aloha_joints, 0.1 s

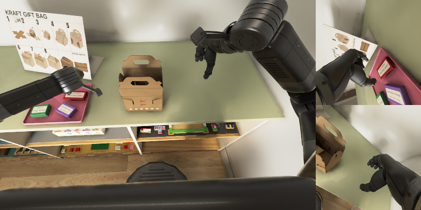R joints 62 43 -42 127 52 -105 54, 431 -172 1053, 0 0 -100, 100 10 0, 70, tips 15 4 124, 21 89 125, 4 90 125, -12 90 121, -27 92 108. L joints 59 59 -75 110 18 -82 38, 498 375 892, 6 63 -77, -99 11 1, 43, tips 14 -7 124, 15 -87 125, 6 -44 74, -10 -40 66, -21 -39 60. Torso joints 312. Base. Head -2 57. Camera 75 -2 1388, 52 -2 -85, -4 -100 0
[1.036, 1.024, -1.313, 1.923, 0.320, -1.430, 0.656, 0.45, 0.014, -0.007, 0.124, 0.015, -0.087, 0.125, 0.006, -0.044, 0.074, -0.010, -0.040, 0.066, -0.021, -0.039, 0.060, 1.084, 0.748, -0.736, 2.225, 0.909, -1.838, 0.944, 0.73, 0.015, 0.004, 0.124, 0.021, 0.089, 0.125, 0.004, 0.090, 0.125, -0.012, 0.090, 0.121, -0.027, 0.092, 0.108, 0.312, 0.000, 0.000, 0.000, -0.040, 0.993]

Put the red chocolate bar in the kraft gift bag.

[1.021, 1.014, -1.317, 1.912, 0.286, -1.435, 0.682, 0.46, 0.014, -0.007, 0.124, 0.015, -0.087, 0.125, 0.006, -0.044, 0.073, -0.010, -0.040, 0.066, -0.021, -0.039, 0.060, 1.083, 0.748, -0.736, 2.225, 0.909, -1.838, 0.944, 0.73, 0.015, 0.005, 0.124, 0.021, 0.088, 0.125, 0.004, 0.090, 0.125, -0.012, 0.089, 0.121, -0.027, 0.092, 0.108, 0.312, 0.000, 0.000, 0.000, -0.041, 0.993]
